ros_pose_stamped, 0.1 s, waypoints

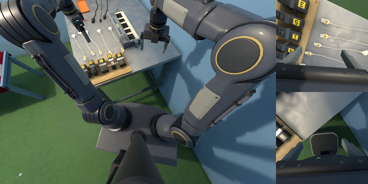R 446 7 176, 0 0 -100, 0 -100 0, 110. L 492 443 166, 0 0 -100, 64 77 0, 110. Camera 28 12 571, 35 7 -93, 19 -98 0
right_pose: {position: {x: 0.4455, y: 0.0066, z: 0.1763}, orientation: {x: 1.000, y: 0.000, z: -0.001, w: 0.001}}
right_gripper: {position: 0.1100}
left_pose: {position: {x: 0.4921, y: 0.4433, z: 0.1660}, orientation: {x: 0.339, y: 0.941, z: -0.001, w: 0.000}}
left_gripper: {position: 0.1100}

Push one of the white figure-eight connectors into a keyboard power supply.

right_pose: {position: {x: 0.4452, y: 0.0068, z: 0.1760}, orientation: {x: 1.000, y: 0.000, z: -0.001, w: 0.000}}
left_pose: {position: {x: 0.5024, y: 0.4410, z: 0.1651}, orientation: {x: 0.129, y: 0.992, z: -0.002, w: 0.000}}
